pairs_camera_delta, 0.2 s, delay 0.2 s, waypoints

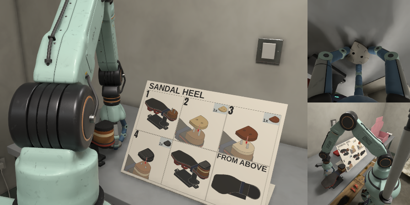R -149 144 1058, -1 95 33, 98 7 -19, 53, tips 0 -33 148, 30 18 148, -31 18 148. Base. Camera 497, 1 -95 -32

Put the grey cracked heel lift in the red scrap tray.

position x=+0 y=-2 z=+0 rotation rx=+0.2 ry=+0.2 rz=+0.5 grip=-16 thumb thumb_x=+0 thumb_y=+11 thumb_z=-5 index index_x=-14 index_y=-9 index_z=-6 middle middle_x=+14 middle_y=-8 middle_z=-6 | base forward=-1 left=+0 turn_left=+0.0
